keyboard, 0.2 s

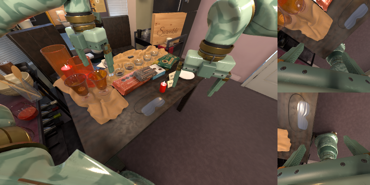R 192 233 244, 0 100 0, 92 0 -39, 110. L -156 187 316, 0 100 0, 92 0 -39, 110. Camera 537, 0 73 69, 100 0 0

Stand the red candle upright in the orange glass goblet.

R> f1 w1 L> f1 w1
